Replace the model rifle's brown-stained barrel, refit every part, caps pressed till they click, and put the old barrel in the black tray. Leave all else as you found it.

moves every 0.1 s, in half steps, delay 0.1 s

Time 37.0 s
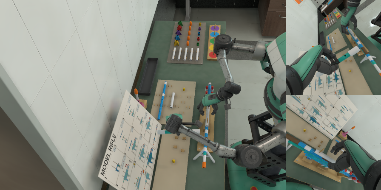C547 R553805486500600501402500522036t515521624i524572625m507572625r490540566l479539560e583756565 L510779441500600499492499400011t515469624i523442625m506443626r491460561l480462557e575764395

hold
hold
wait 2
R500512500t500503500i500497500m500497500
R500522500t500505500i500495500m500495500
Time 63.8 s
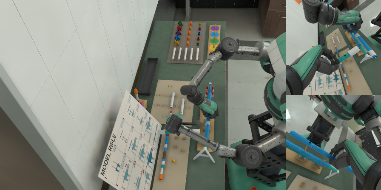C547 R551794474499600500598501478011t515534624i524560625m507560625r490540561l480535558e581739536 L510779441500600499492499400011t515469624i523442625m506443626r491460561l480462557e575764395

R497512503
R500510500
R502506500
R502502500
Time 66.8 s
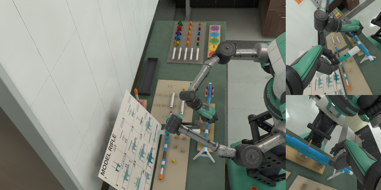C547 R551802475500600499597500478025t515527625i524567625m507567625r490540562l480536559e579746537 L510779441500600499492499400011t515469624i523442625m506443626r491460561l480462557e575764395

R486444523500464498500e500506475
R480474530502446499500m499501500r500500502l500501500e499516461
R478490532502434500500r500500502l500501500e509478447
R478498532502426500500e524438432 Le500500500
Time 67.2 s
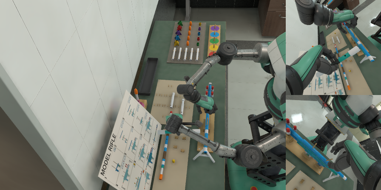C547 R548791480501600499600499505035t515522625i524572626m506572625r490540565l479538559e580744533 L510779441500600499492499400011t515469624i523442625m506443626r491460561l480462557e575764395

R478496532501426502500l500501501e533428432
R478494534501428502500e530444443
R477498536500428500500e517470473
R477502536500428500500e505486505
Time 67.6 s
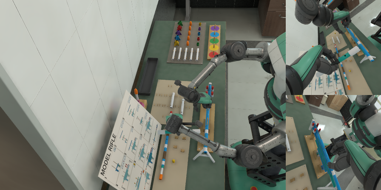C547 R543791486500600500585500552035t515522625i524572626m506572625r490540566l479539559e585733521 L510778441500600499492499400011t515469624i523442625m506443626r491460561l480462557e575764395

R477504536500428500500e493496529
R479506536502428500500e491500545
R479506536501428502500e489502555
R481514539500428502500e488508567
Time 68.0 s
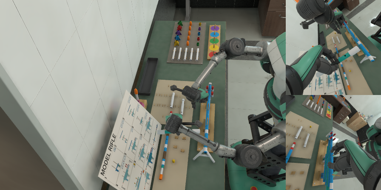C547 R538791494501600500549499587035t515522625i524572626m506572625r490540566l479539560e585731526 L509779441500600499492499400011t515469624i523442625m506443626r491460561l480462557e575764395

R477520544500430502500e495502573
R474538558498430500500
R472552567496430499500
R477564571496430499500
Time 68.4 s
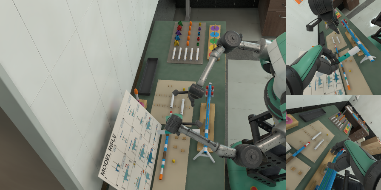C547 R533797504502600499501501600035t515522625i524572626m506572625r490540566l479539560e584731540 L510779441500600499492499400011t515469624i523442625m506443626r491460561l480462557e575764395

R482570568496430499500e511516593
R483572564496428499500
R483574564497428497500
R482574566494430499500
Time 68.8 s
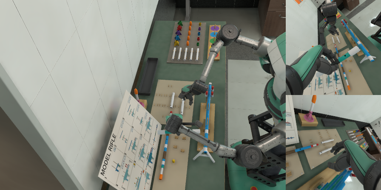C547 R529812517504600498453504588035t515522625i524572626m506572625r490540566l479539560e586734558 L510779441500600499492499400011t515469624i523442625m506443626r491460561l480462557e575764395

R484574566494430499500
R484574568496430499500
R484576566497430497500e537546579
R483580564495430497500e538560575
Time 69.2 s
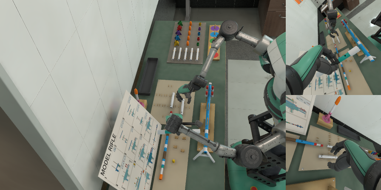C547 R526827530508600498416508554035t515522625i524572626m506572625r490540566l479539560e591739575 L510779441500600499492499400011t515469624i523442625m506443626r491460561l480462557e575764395

R484580558494434499500e538572566
R490574543498458501500e523562540
R494562525498484501500
R498542510
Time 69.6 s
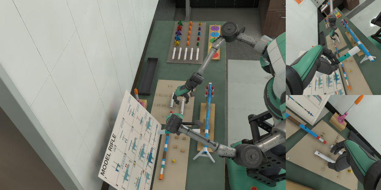C547 R524842539510599498402511519035t515522625i524572626m506572625r490540566l479539560e598751588 L510779441500600499492499400011t515469624i523442625m506443626r491460561l480462557e575764395

R500522502500500500500
R500508500
hold
hold
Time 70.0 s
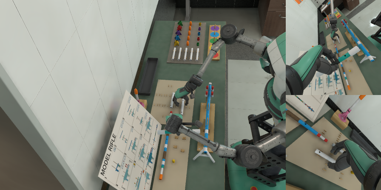C547 R524847540511599498402511519035t515522625i524572626m506572625r490540566l479539560e597755587 L510779441500600499492499400011t515469624i523442625m506443626r491460561l480462557e575764395

hold
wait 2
R502512500500502500500t500504500i500497500m500497500
R502524500t500506500i500494500m500495500
R502528499500502500500t500506500m500495500
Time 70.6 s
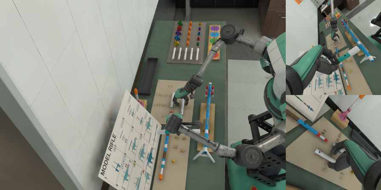C547 R524848540511599498403511520032t515524625i524570626m506571625r490540566l479539560e597755587 L510779441500600499492499400011t515469624i523442625m506443626r491460561l480462557e575764395

R500522500t500505500i499494500m500495500
R500516500t500505500i500494500m500495500
R500510500t500505500i500494500m500495500
Rt500505500i500494500m500496501
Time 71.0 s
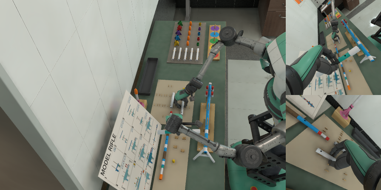C547 R524852540510599498403511520017t515530625i524562626m506563625r490540566l479539560e596758586 L510779441500600499492499400011t515469624i523442625m506443626r491460561l480462557e575764395

Rt500505500i500494500m500496501
Rt500500499i500499499m500498500
Rt500507498i499497499m500498499
Rt501513496i499495498m500496497r500500497l500500498
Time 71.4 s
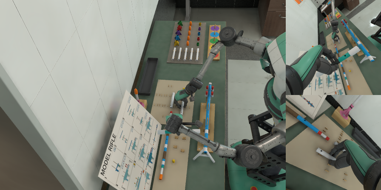C547 R523852540510599498403510520013t515531625i524559626m506559626r490540566l479539560e596758586 L510779441500600499492499400011t515469624i523442625m506443626r491460561l480462557e575764395

Rt501517495i498493498m500495497l501500497
Rm500494497r500500497
Ri499492497r500500497l501501497
hold
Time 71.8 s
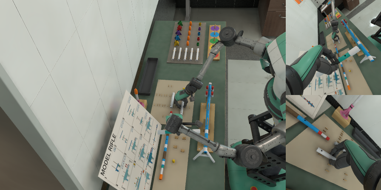C547 R523852540510599498403510520011t515533624i523559626m506560625r490540563l479539557e596758586 L510779441500600499492499400011t515469624i523442625m506443626r491460561l480462557e575764395

Rr500500497l500500498
Rr500500497l500500498
Ri499495498l501499501
hold
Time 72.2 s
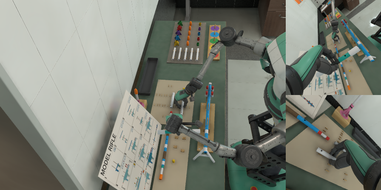C547 R523852540510599498403510520011t515533624i524559625m506560625r491540559l479539554e596758586 L510779441500600499492499400011t515469624i523442625m506443626r491460561l480462557e575764395

hold
Ri499495499l501499502
hold
Ri499496499
hold
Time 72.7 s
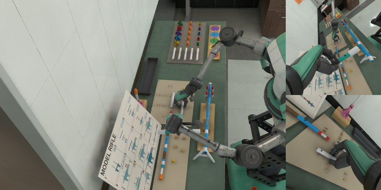C547 R524852540510599498403510520011t515533624i524559625m506560625r491540559l480538556e596758586 L510779441500600499492499400011t515469624i523442625m506443626r491460561l480462557e575764395

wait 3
R502480500
R503456497
R509428480500500502500l500499501
R521416462
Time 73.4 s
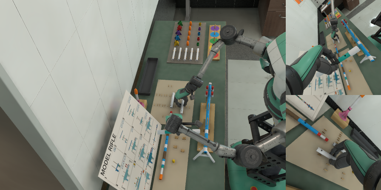C547 R524847540510599498403510520011t515534624i524560626m506560625r491540559l480537556e597756587 L510779441500600499492499400011t515469624i523442625m506443626r491460561l480462557e575764395

R529410445501500502500
R533412440501502502500l501499501e500456492
R534412436501502502500i499496499e497454487
R534412436501500502500l501499502e496454483
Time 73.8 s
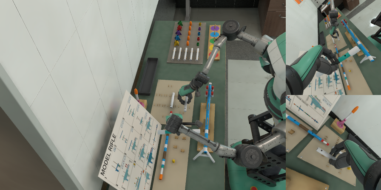C547 R530829529508600498403508521011t515534624i524560626m506560625r491540559l480536558e598748588 L510779441500600499492499400011t515469624i523442625m506443626r491460561l480462557e575764395

R534412436501500502500e498456481
R532410436e495452476
R536416437500500502500
R534412436
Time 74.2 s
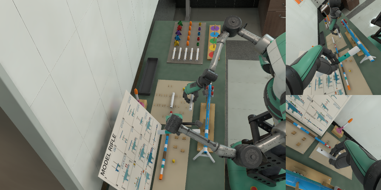C547 R536812517506600499402506521011t515534624i524561626m506560625r491540559l480535559e598739584 L510779441500600499492499400011t515469624i523442625m506443626r491460561l480462557e575765395

R534412436500500502500
R534414434501502502500
R539424429501502502500
R545440422501500502500
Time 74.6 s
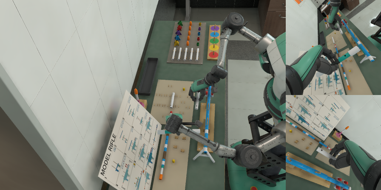C547 R543795504503600500403503522011t515534624i524561626m506560625r491540559l480535559e597730578 L510779441500600499492499400011t515469624i523442625m506443626r491460561l480462557e575765395

R548464419500500502500
R545488422500500502500
R534514442
R520528468
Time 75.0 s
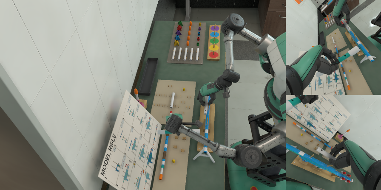C547 R552789488501600500403501522011t515534624i524561626m506560625r491540559l480535559e593724566 L510779441500600499492499400011t515469624i523442625m506443626r491460561l480462557e575765395

R509526488
R502516499e497500495
R500506500
hold
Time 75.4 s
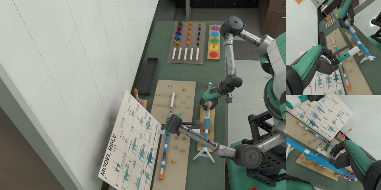C547 R554793486501600500403501522011t515534624i524561626m506560625r491540559l480535559e591725562 L510779441500600499492499400011t515469624i523442625m506443626r491460561l480462557e575764395

hold
hold
hold
hold
R501504504499498504500
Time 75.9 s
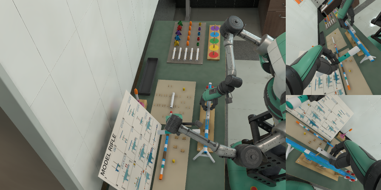C547 R554793486501600500403501522011t515534624i524561626m506560625r491540559l480535559e591725562 L510779441500600499492499400011t515469624i523442625m506443626r491460561l480462557e575764395

R501510506497496505500
R501514506
R499512504
R500510500
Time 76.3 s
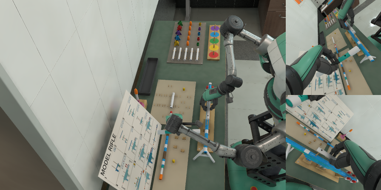C547 R554795487499600499402499521011t515534624i524561626m506560625r491540559l480535559e591726564 L510779441500600499492499400011t515469624i523442625m506443626r491460561l480462557e575764395

R500508498
hold
hold
hold
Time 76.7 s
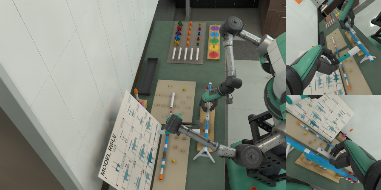C547 R553797486499600499402499521011t515534624i524561626m506560625r491540559l480535559e591726563 L510779441500600499492499400011t515469624i523442625m506443626r491460561l480462557e575764395

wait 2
R500516500
R500532500
R502546500
R502548500
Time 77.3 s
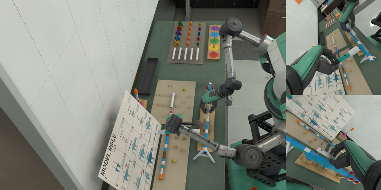C547 R553801487499600499402499521011t515534624i524561626m506560625r491540559l480535559e590728563 L510779441500600499492499400011t515469624i523442625m506443626r491460561l480462557e575764395

R502544500
R500534500
R500522500
R500512500
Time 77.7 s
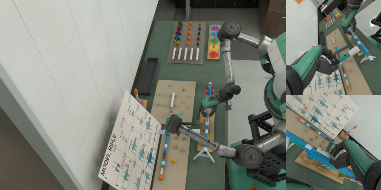C547 R553809487499600499402499521011t515534624i524561626m506560625r491540559l480535559e588731561 L510779441500600499492499400011t515469624i523442625m506443626r491460561l480462557e575764395

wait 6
R500498500
hold
hold
hold
R500500500t500507498i500498500m500497499
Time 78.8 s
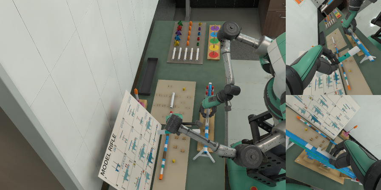C547 R553810487499600499402499521011t515534624i524561626m506560625r491540559l480535559e587732561 L510779441500600499492499400011t515469624i523442625m506443626r491460561l480462557e575764395

R500502500t500501500i500499500m500499500
R500500500t500499500i500501500m500501500
R500494500t500498500i500502500m500501500
R500472500t500498500i500503500m500502500
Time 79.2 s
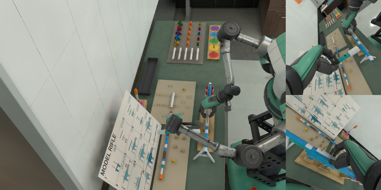C547 R553810487499600499402499521014t515532625i524562626m506562626r491540559l480535559e587732561 L510779441500600499492499400011t515469624i523442625m506443626r491460561l480462557e575764395

R500448500t500498500i500503500m500503500
R499424504t500492500i500507500m500508500r500500502l500501500
R495414511t500490500i500509500m500509500r500498503
R486434523i500507499r500500505l500501500
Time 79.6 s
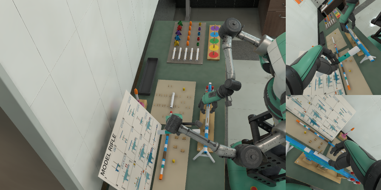C547 R553799487499600499402499521025t515527625i524568626m506568626r491540560l480536559e590728563 L510779441500600499492499400011t515469624i523442625m506443626r491460561l480462557e575764395

R477466536500500498500l500501500
R471494545501500496500r499501503l500501500e516502535
R468508550501500496500l500501500e516508537
R458524564499500496500i500499500r500500502l500501500e515520541
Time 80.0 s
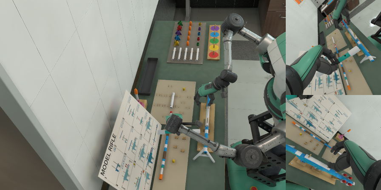C547 R548793494500600499402501520036t515521625i524573625m506572626r490540564l479537559e594726569 L510779441500600499492499400011t515469624i523442625m506443626r491460561l480462557e575764395

R448540580499500494500l500501500
R442552587499500494500l500501500
R444562588500500492500l500501500
R445566586500502492500
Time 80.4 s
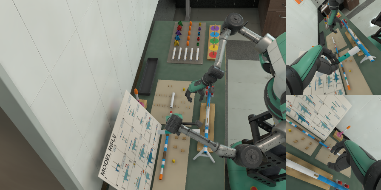C547 R538801509505600498402505520036t515521625i524572625m506572626r490540566l479538559e597732579 L510779441500600499492499400011t515469624i523442625m506443626r491460561l480462557e575764395

R447566584499502494500
R447566584499500494500
R447566584499500494500
R447568584499500494500
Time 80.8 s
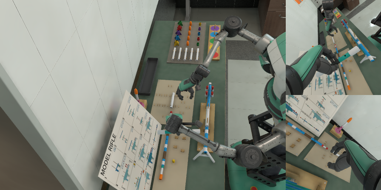C547 R527815526511599497403512520036t515521625i524572625m506572626r490540566l479538559e599740586 L510779441500600499492499400011t515469624i523442625m506443626r491460561l480462557e575764395

R447566584499500494500
R447566584499500494500
R448566582499502494500
R449570578497502493500e481534485
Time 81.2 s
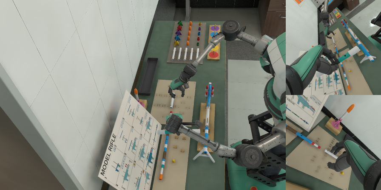C547 R517828543517599497404517520036t515521625i524572625m506572626r490540566l479538559e598748587 L510779441500600499492499400011t515469624i523442625m506443626r491460561l480462557e575764395

R453572569497500493500e480538481
R468566548
R484556523
R494536507
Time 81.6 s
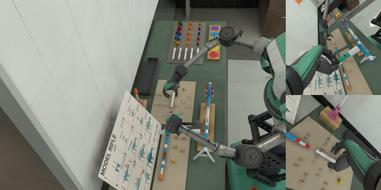C547 R509842556521598495404521520036t515521625i524572625m506572626r490540566l479538559e594756584 L509779441500600499492499400011t515469624i523442625m506443626r491460561l480462557e575764395

R498520500
hold
R500502500
hold
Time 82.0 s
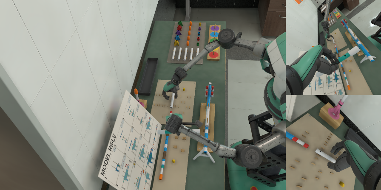C547 R508846556520598496404521520036t515521625i524572625m506572626r490540566l479538559e593759583 L510779441500600499492499400011t515469624i523442625m506443626r491460561l480462557e575764395

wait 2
R502510499500502500500t500504500i500498500m500496500
R502522500502502500500t500506500i500495500m500494500
R502528500m500494500
R500524500t500505500i500495500m500494500
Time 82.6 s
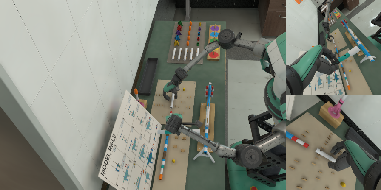C547 R508848556520598496404521521030t515524625i524570625m506569626r490540566l479538559e593760583 L510779441500600499492499400011t515469624i523442625m506443626r491460561l480462557e575764395

R500516500t500505500i500495500m500494500
R500508500t500505500i500495500m500494500
Rt500505499i500495500m500494499
R502504499t500505499i500495500m500494499
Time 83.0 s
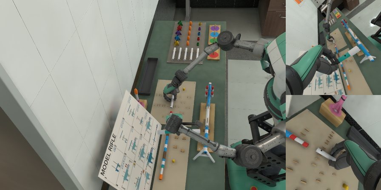C547 R508852556520598496404520521017t515530625i524563625m506561626r490540566l479538559e593762582 L510779441500600499492499400011t515469624i523442625m506443626r491460561l480462557e575764395

Rt499500500i500495500m500499500
Rt500499500i500495500
Rt500504499i499500500m500497499l500501500
Rt501511497i499499499m499495498r500500498l500501498
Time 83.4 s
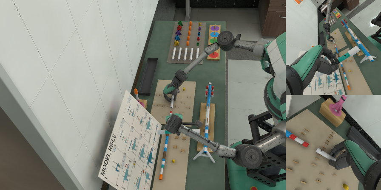C547 R508852556520598496404520521013t515530625i524558626m507559626r490540566l479538559e593762582 L510779441500600499492499400011t515469624i523442625m506443626r491460561l480462557e575764395

Rt502517495i499497498m499493497r500500497l501500497
Ri499495498l501501497
Rm500492497r500500497l501501497
Rt502514496r500500497
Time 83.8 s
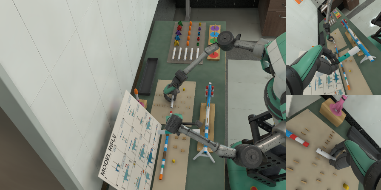C547 R508852556520598496404520521010t515533624i524558625m506558626r491540563l479539556e593762582 L510779441500600499492499400011t515469624i523442625m506443626r491460561l480462557e575764395

Rl500500498
Rm499492496l501499501
Rm499493497
hold
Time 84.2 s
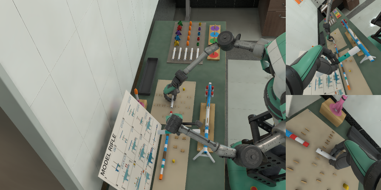C547 R508852556520598496404520521010t515533624i524558625m506558626r491540560l479539555e593762582 L510779441500600499492499400011t515469624i523442625m506443626r491460561l480462557e575764395

Rl501499501
hold
Rl501499501
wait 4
R502480500
R503456497
R514432477501502504500
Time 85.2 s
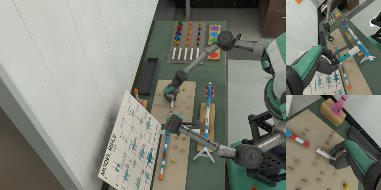C547 R509851556520598496404520521010t515533624i524558625m506558626r491540561l480538556e593762582 L510779441500600499492499400011t515469624i523442625m506443626r491460561l480462557e575764395

R530424454502502509500
R542422434503500513500
R546424427503500515500
R549426425503500515500
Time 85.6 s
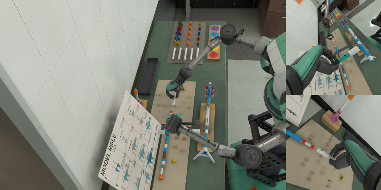C547 R513837548514599497404515522010t515533624i524559625m506558626r491540561l480538556e597753586 L510779441500600499492499400011t515469624i523442625m506443626r491460561l480462557e575764395

R549426425503500513500e508458500
R549428423503500513500e505458495
R548428421503500513500e500458490
R549426421503500515500
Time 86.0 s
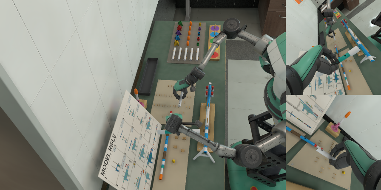C547 R523822533504600500403504523010t515533624i524559625m506558626r491540561l480538556e599745588 L510779441500600499492499400011t515469624i523442625m506443626r491460561l480462557e575764395

R549426423503500513500
R549426423503502513500
R549428423503502513500
R549428421503500515500
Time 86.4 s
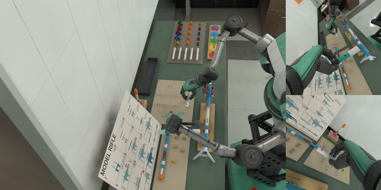C547 R532808518493600502403493523010t515533624i524559625m506558626r491540561l480538556e598737584 L510779441500600499492499400011t515469624i523442625m506443626r491460561l480462557e575764395

R549428421503500513500
R552434420503500513500
R556442419503500513500
R559462417503500513500
